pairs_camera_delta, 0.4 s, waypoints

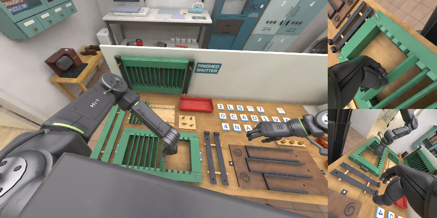R 398 130 467, 0 57 82, -97 -21 15, 40, tips 13 13 104, 20 66 105, 5 66 105, -8 34 56, -18 33 50. L 7 239 612, -55 43 72, -83 -36 -42, 2, tips 12 -32 105, 20 -47 105, 5 -47 105, -9 -36 47, -18 -35 42. Base. Camera 690, 0 -57 -82

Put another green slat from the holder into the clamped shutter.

R: position x=+0 y=+0 z=+0 grip=+1 thumb thumb_x=+0 thumb_y=+0 thumb_z=+0 index index_x=+0 index_y=+0 index_z=+0 middle middle_x=+0 middle_y=+0 middle_z=+0 ring ring_x=+0 ring_y=+0 ring_z=+0 little little_x=+0 little_y=+0 little_z=+0 | L: position x=-14 y=+9 z=+14 grip=-2 thumb thumb_x=+2 thumb_y=-12 thumb_z=-4 index index_x=-1 index_y=+5 index_z=-2 middle middle_x=+0 middle_y=+6 middle_z=-3 ring ring_x=+0 ring_y=+0 ring_z=+0 little little_x=+1 little_y=+0 little_z=+0 | base forward=+0 left=+0 turn_left=+0.0
